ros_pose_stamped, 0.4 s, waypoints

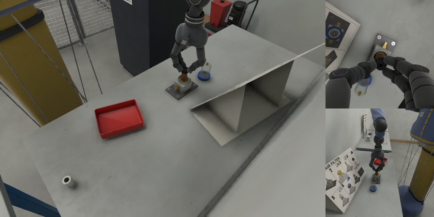R 664 197 123, 0 0 -100, -100 -2 0, 13, tips 0 -18 176, 15 18 178, -15 17 178. Camera 854 -370 590, -28 56 -78, 87 49 4
pose: {position: {x: 0.6641, y: 0.1968, z: 0.1228}, orientation: {x: -0.715, y: 0.699, z: 0.001, w: 0.001}}
gripper: {position: 0.0133}
thumb: {thumb_x: 0.0000, thumb_y: -0.0184, thumb_z: 0.1764}
index: {index_x: 0.0152, index_y: 0.0178, index_z: 0.1781}
middle: {middle_x: -0.0152, middle_y: 0.0170, middle_z: 0.1780}

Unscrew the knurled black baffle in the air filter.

pose: {position: {x: 0.6620, y: 0.1982, z: 0.1233}, orientation: {x: -0.936, y: 0.352, z: 0.001, w: -0.001}}
gripper: {position: 0.0000}
thumb: {thumb_x: 0.0000, thumb_y: -0.0048, thumb_z: 0.1704}
index: {index_x: 0.0152, index_y: 0.0068, index_z: 0.1740}
middle: {middle_x: -0.0152, middle_y: 0.0056, middle_z: 0.1739}
